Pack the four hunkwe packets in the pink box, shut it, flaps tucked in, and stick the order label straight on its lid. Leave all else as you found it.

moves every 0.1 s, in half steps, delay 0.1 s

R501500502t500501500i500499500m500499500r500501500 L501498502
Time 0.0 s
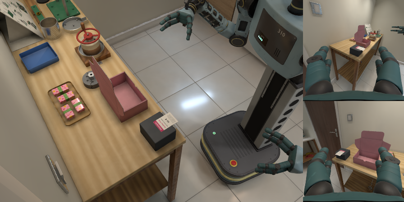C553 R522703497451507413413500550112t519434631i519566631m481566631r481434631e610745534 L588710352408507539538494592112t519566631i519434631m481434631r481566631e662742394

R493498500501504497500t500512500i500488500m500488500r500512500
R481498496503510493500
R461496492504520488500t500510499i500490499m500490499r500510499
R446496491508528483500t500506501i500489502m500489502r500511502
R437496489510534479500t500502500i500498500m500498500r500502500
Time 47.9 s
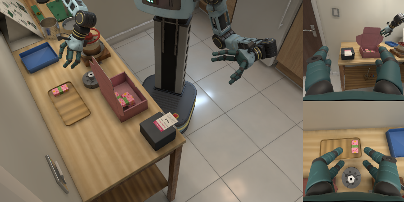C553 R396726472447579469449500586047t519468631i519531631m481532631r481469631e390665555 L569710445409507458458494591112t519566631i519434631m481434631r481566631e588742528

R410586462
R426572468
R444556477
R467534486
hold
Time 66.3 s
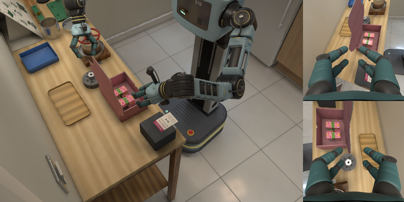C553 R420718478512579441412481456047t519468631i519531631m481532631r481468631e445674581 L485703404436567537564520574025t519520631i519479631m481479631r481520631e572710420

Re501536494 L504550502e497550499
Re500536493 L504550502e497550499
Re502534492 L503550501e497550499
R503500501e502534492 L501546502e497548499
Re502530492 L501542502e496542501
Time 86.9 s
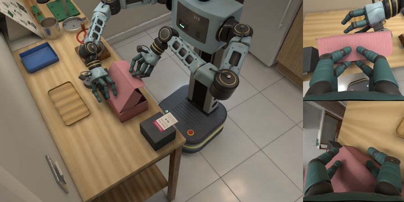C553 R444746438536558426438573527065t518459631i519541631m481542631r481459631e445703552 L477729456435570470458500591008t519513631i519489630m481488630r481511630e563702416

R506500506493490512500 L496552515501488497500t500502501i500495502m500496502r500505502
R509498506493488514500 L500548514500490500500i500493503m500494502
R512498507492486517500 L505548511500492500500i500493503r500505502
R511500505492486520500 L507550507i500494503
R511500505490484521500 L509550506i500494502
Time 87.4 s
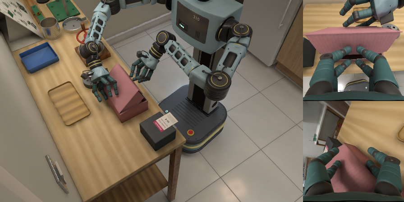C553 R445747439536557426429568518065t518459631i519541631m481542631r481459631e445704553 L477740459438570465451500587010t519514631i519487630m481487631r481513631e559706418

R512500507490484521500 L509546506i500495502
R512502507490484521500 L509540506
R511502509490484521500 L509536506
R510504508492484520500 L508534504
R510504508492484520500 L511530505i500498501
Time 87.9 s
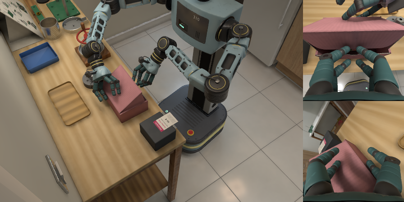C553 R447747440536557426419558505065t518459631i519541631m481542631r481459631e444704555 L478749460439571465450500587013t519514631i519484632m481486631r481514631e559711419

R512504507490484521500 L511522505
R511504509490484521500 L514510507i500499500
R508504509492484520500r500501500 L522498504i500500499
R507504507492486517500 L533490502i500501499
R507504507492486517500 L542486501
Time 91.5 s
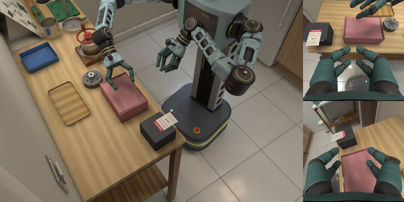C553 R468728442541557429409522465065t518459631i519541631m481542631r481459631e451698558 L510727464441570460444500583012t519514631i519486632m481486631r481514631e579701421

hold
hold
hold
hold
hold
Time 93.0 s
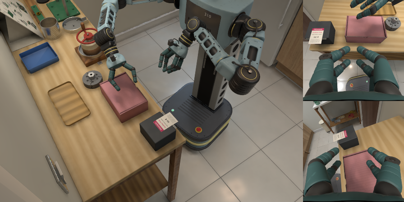C553 R467729441541558429409524466065t518459631i519541631m481542631r481459631e453698556 L510728462441570460445502584017t519517631i519483631m481483631r481516631e583702422

R485506510523526480500 L505524446474526486500i500498500
R482506512525528476500 L506524443470530484500
R480508513525530476500 L507524445469532482500
R480508513525530476500 L506522448466532482500
R479508512525530476500 L508522451466532482500
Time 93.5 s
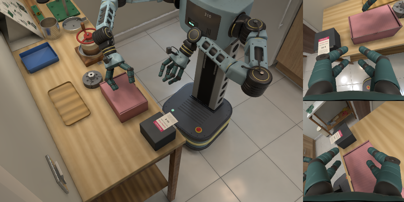C553 R463730443537563432410541489065t518459631i519541631m481542631r481459631e453696557 L511733451441569458464524590023t519520631i519480631m481480631r481520631e594701419

R479508512527530475500 L509520453466532482500
R479508512527530475500 L511522455468534481500
R479506512527532475500 L512520456469534482500
R480506513527532475500 L514520457467532483500
R480508513525532476500 L516520458467532483500
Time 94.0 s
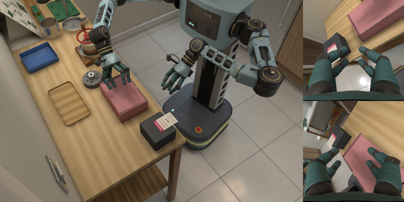C553 R459732445535569436419556517065t518459631i519541631m481542631r481459631e454693556 L512738441440567456490548587023t519520631i519480631m481480631r481520631e605701418

R480508513525530476500 L517520460466532482500
R479508512525530476500 L517520460468532481500
R479508512527530475500 L518520459466532482500
R479506512527530475500 L521520460466534482500
R479506512527530475500e507486478 L523520458466534482500
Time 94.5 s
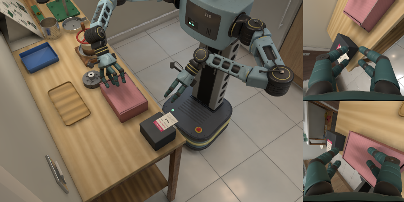C553 R454734448534574442437563545065t518459631i519541631m481542631r481459631e454691554 L516742432439565455517567573023t519520631i519480631m481480631r481520631e614701419

R479508512527530475500 L526520459469532482500
R479508512525530476500 L529522457469532482500
R479508512526530478500 L529524454469532482500
R482506512524528479500 L531524453469530482500
R483506511521524481500 L529522457474526486500
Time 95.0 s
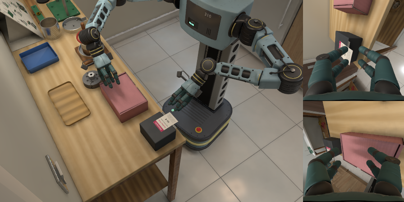C553 R449736450536578449460562568065t518459631i519541631m481542631r481459631e455689551 L521747423436563455541577549023t519520631i519480631m481480631r481520631e626701422

R488504508514518486500 L524518465481520489500
R492502506509512492500 L516512477488512493500
hold
hold
L503500501
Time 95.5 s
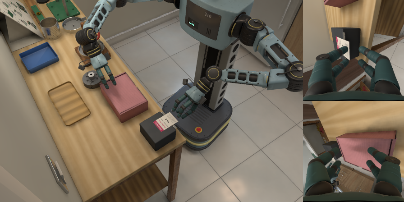C553 R447737451537580452473558577065t518459631i519541631m481542631r481459631e456689548 L525750417435562455551579535023t519520631i519480631m481480631r481520631e634702425

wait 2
Rt500512500i500488500m500488500r500512500 L487498494
L474500486
Rt500512500i500488500m500488500r500512500 L466500482
Rt500512500i500488500m500488500r500512500 L469500482
Rt500512500i500488500m500488500r500512500 L473500484
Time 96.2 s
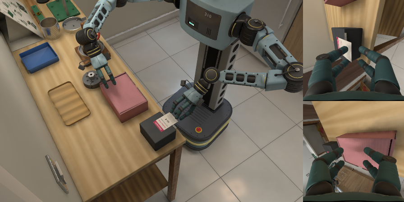C553 R447737451537580452473558577043t518471631i519530631m481531631r481470631e456689548 L522750415435562455551578535023t519520631i519480631m481480631r481520631e630702423

Rt500511500i500488500m500487500r500512500 L478500486
Rt500503499i500496499m500495499r500504499
Rt500506498i500491497m500490497r500509497 L493498497
Rt500501499i500498499m500497499r500502499
Rt500504499i500494498m500494498r500506498
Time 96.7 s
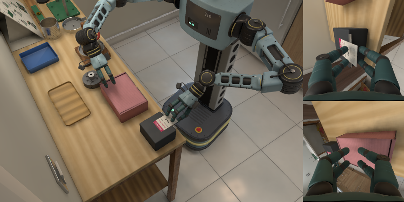C553 R447737451537580452473558577016t518484630i519517630m481517631r481483630e456689548 L517751412435562455551579535023t519520631i519480631m481480631r481520631e627702422

Rt500506498i500492497m500491497r500509497
Rt500507498i500490497m500490496r500510497
Rt500496502i500505502m500504502r500495502
Rt500498502i500503502m500502502r500497502 Lt500495500i500505500m500505500r500495500
Rt500496502i500506503m500506503r500494503
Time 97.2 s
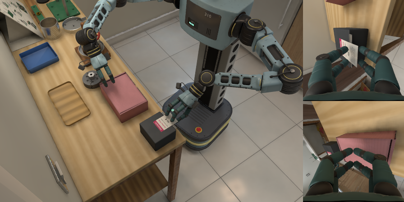C553 R447737451537580452473558577002t518490629i519508628m481508628r481492628e456689548 L517751412435562455551579535023t519520631i519480631m481480631r481520631e626702422

Lt500495500i500505500m500505500r500495500
Lt500495500i500505500m500505500r500495500
Ri500501501 Lt500495500i500505500m500505500r500495500
Lt500495500i500505500m500505500r500495500
Lt500495500i500505500m500505500r500495500
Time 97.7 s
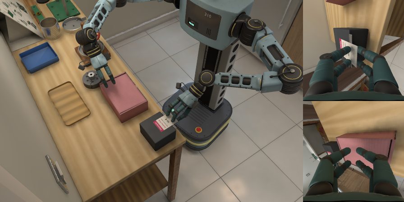C553 R447737451537580452473558577011t518486631i519514631m481513631r481486631e456689548 L517751412435562455551579535008t519512631i519487631m481487631r481513631e626702422

Lt500495500i500505500m500505500r500495500
Lt500495500i500505500m500505500r500495500
Lt500497498i500504498m500504498r500496498
L500500500t500494496i500511494m500512494r500490494
Lt500490494i500518490m500519490r500483491
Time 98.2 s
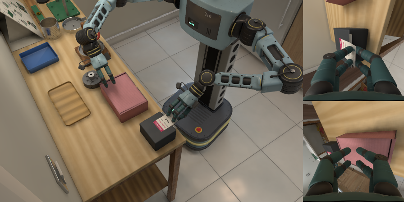C553 R447737451537580452473558577012t518486631i519514631m481513631r481486631e456689548 L517750412435562455551579535000t519507632i519491632m481491632r481507632e627702422

L501492502t500489494i500519490m500520489r500482490
L504478502t500490495m500519490r500483491
L506464506r500485492
L510452508
R505496504500500500500 L511440509
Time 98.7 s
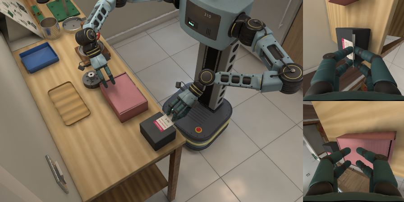C553 R447737451537580452473558577012t518486631i519514631m481513631r481486631e456689548 L517748412435562455551579535000t519504629i519493630m481493631r481504629e627701422

R502498503 L508430509e508474504
L491428518
L461432535498500501500
L433448554498502501500
L413470568
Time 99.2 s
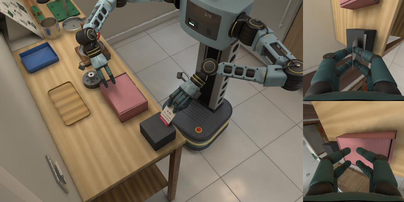C553 R447737451537580453473558577012t518486631i519514631m481513631r481486631e456689548 L516734415435562455551579535000t519504629i519493630m481493630r481504630e626696422

L403488574498504501500
L398500578498504504500
L396506579498504504500e368490504
L396510579498504504500
L396512579499504503500
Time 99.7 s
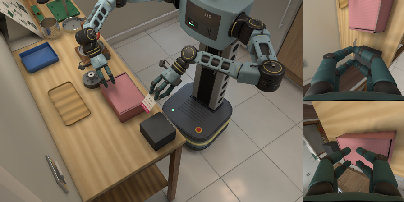C553 R447737451537580453473558577012t518486631i519514631m481513631r481486631e456689548 L496731429434561456551580533000t519504629i519493630m481493630r481504630e601693419

L396514579499504503500
L400516577499504503500
L405518573499504503500
L416518565t500492496m500518489r500487493
L433516552
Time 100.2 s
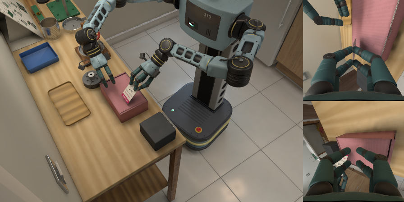C553 R447737451537580453473558577012t518486631i519514631m481513631r481486631e456690548 L474734444432560457551580532000t519504629i519493630m481493630r481504630e575693426

L456512534
L476506518
L493502507
hold
hold
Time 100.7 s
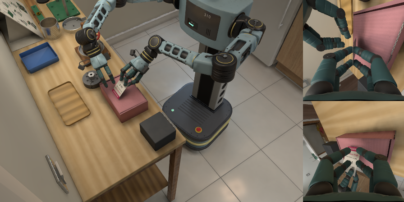C553 R447737451537580452473558577012t518486631i519514631m481513631r481486631e456690548 L465737451432559457550580531000t519505629i519493630m481494630r481505630e565695432

hold
hold
hold
L504500499
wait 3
L504512502
R504500499 L507524503
R516506487502500496500 L509532506t500492497i500518490m500518490
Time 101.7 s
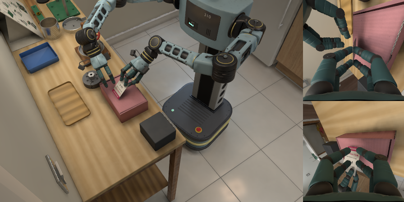C553 R447737451537580452473558577012t518486631i519514631m481513631r481486631e456690548 L465737451432559457550581531000t519505629i519493630m481494630r481505630e565695431

R527512475504500492500 L512534507
R538518463508500487500 L513534506
R543522460510500486500 L513532506
R542530470509500484500 L511522505
R538534484508500487500
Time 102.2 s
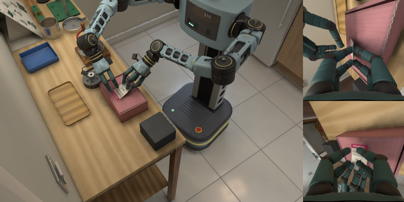C553 R452740445543579456477556579012t518486631i519514631m481513631r481486631e459693539 L467745452432559457550581531000t519505630i519493630m481494630r481505630e565699431

R528534498505500489500
R519528504
R513524506502500496500
R509520503
R507516503
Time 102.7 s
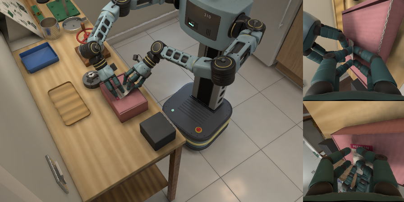C553 R457746444547578459480555581011t518486631i519513631m481513631r481486631e460696538 L467746453432559457550581531000t519505630i519493630m481494630r481505630e565699431

hold
Ri500506502
Ri500508503m500502501
Ri500509504
Ri500511504
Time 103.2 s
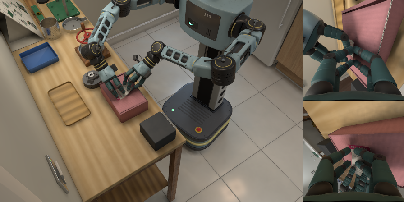C553 R457748445548578459480555581006t518486631i519508628m481512630r481486631e460696538 L467746453432559457550581531000t519505630i519494630m481494630r481505630e565699431

Ri500512504m500503501 Lt500496498i500509495m500509496r500493497
Ri500513505 Lt500499500i500499500m500499500r500499500
Ri500514505m500504501 Lt500502500i500498500m500498500r500502500
Ri500515505 Lt500504500i500496500m500496500r500504500
Ri500516505m500503501 Lt500512500i500490500m500490500r500512500
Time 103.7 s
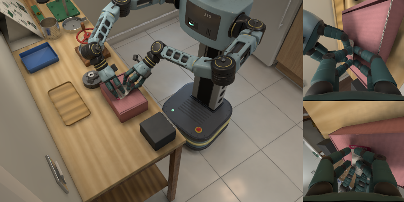C553 R457747445547578459480555581006t518486631i519509629m481513631r481486631e460696538 L467746453432559457550581531000t519506630i519492630m481492630r481506630e565699431

Ri500517505m500502501 Lt500517500i500488500m500487500r500517500
Ri500518506m500500501 Lt500517500i500490501m500490501r500517500
Ri500519506m500499500 Lt500512500m500494501r500514500
Ri500520506 Lr500509500
Ri500521506 Li500501500m500501500r500504500
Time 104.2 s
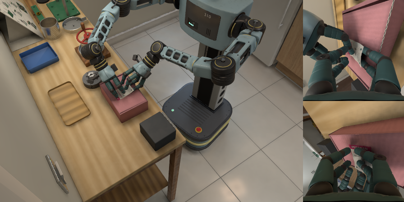C553 R457747445547578459480555581007t518486631i519509629m481515632r481486631e460696538 L467746452431559457550581531028t519524630i519480631m481480631r481524630e565699431

Ri500522506 Lt500497500i500508498m500508498r500494499
Ri500523506 L507502503t500491498i500515495m500515495r500485497
Ri500523506 Lt500487496i500519492m500519492r500480494
Ri500524506 Lt500492498i500510496m500510496r500489497
Ri500525505 L504498502i500503500m500503500r500496500
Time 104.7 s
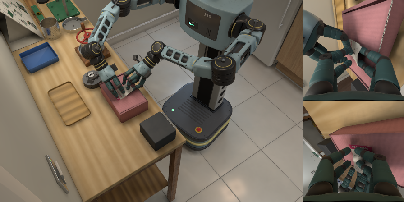C553 R457747444547578459480555581008t518486631i519510630m481515631r481486631e460696538 L467746453431559457550581531009t519517629i519492627m481492627r481514628e565699431

Ri500525505 L508496504t500501502i500497503m500497503r500502502
Ri500526505 L511494505t500502502i500496503m500496503r500503502
Ri500527505 L512492507i500496503r500503502
L516492509m500497502r500501500
Ri500528505 L519490511i500498502
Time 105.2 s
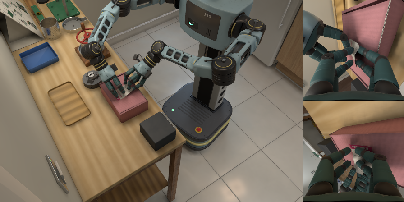C553 R457747444547578459480555581008t518486631i519511630m481515631r481486631e460696538 L468746453431559457550581531007t518516630i519493628m481492628r481514630e565699431

L526492514i500498501
Ri500528505 L529492514t500505500i500493501m500493501r500505500
R502512503498502504500i500529505 L533494514500502500500t500506501i500487501m500487501r500508501
R505514504493502512500e490488521 L543490514501504497500i500489501
R507514507488500522500i500530505 L559478502501510494500
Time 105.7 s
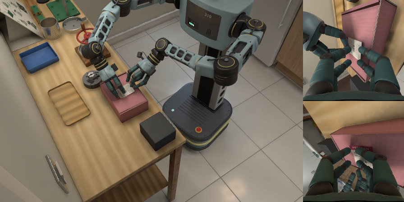C553 R458747444547578458480555581009t518486631i519512630m481515631r481486631e460696538 L472744456431559458550581531018t518520630i519485631m481485630r481518630e567698430

R510512508484500527500 L571462477504518488500
R511512509484500530500i500530505 L580452454506526484500
R515512512484500527500i500531505 L581444441508530483500
R523510516487500523500 L573446444509528484500
R533510524 L560454453507524486500
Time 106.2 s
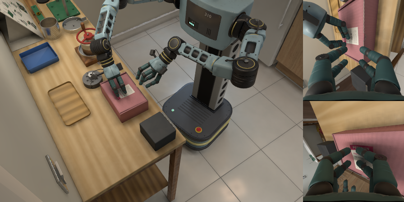C553 R459747445531580449469559574011t518486631i519513631m481515631r481486631e456690547 L487737451431565469560576526027t518522631i519478631m481478631r481522631e584692422

R540508528 L541466468505516489500
R543510529 L522480483
R542510527506500491500 L509490492501504497500
R537508523512498482500i500526502
R533508521517498474500i500525502
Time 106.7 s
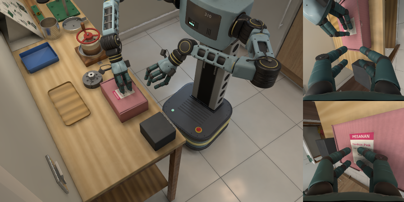C553 R466747450527580446466560572014t518486631i519517633m481515631r481486631e455687554 L495731445433571479568571521027t518522631i519478631m481478631r481522631e599689420

R533508521519500468500i500524502
R535508520517500472500i500523503
R536508522513500477500i500523503
R532510519
Ri500522503
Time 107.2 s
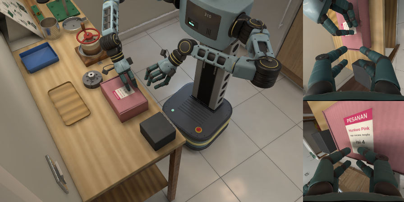C553 R472747453539580453475558578014t518486631i519517632m481515631r481486631e455688554 L495731445433571479568571521027t518522631i519478631m481478631r481522631e599689420

hold
R508510504i500521503
hold
Ri500520504
R505506504t500493500i500527502m500506499r500494500
R502490506t500488500i500535500m500511499r500488500
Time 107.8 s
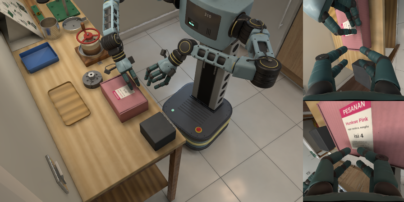C553 R474747455541579455476557579014t518486631i519516631m481515631r481486631e454688555 L495731445433571479568571521027t518522631i519478631m481478631r481522631e599689420

R494470513i500536500m500510500
R478452529t500494500i500534499
R464438548i500526498e497478543
R454434564501500497500i500513498e497478557
R451436578i500485500m500501500
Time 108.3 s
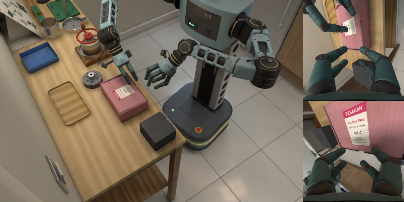C553 R470739460542579455477557579060t518474631i519550631m481525631r481474631e454686559 L495731445433571479568571521027t518522631i519478631m481478631r481522631e599689420

R451442581i500477501
R453446577i500478500
R461456564
R470468549
R482480531i500497500
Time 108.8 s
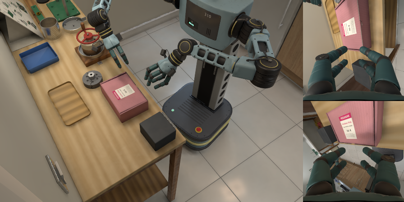C553 R460728474542579455477557579038t518474631i519528631m481526631r481474631e454684573 L495731445433571479568571521027t518522631i519478631m481478631r481522631e599689420

L503500501
hold
hold
hold
hold
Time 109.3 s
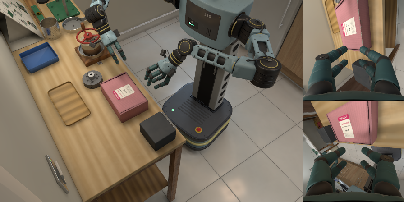C553 R458726477542579456477557579036t518474631i519526631m481526631r481474631e454684576 L495731445433571479568571521027t518522631i519478631m481478631r481522631e599689420

hold
hold
hold
hold
hold
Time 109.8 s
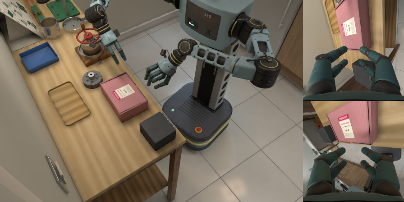C553 R458726477542579456477557579036t518474631i519526631m481526631r481474631e454684576 L495731445433571479568571521027t518522631i519478631m481478631r481522631e599689420

done
